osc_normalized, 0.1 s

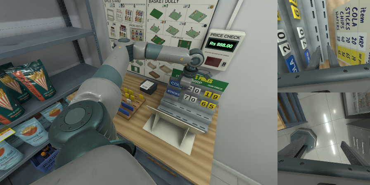R 457 -392 350, 0 0 -100, 0 -100 0, 128. L 583 339 175, 1 0 -100, -91 -41 -1, 24. Base. Head 57 41. Camera 101 71 640, 41 64 -65, 84 -54 0

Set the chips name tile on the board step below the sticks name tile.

[0.000, 0.000, 0.000, 0.000, 0.000, 0.000, -1.00, -0.114, 0.102, -0.018, 0.000, 0.000, 0.000, 0.63, 0.000, 0.000, 0.000, 0.000, 0.000]
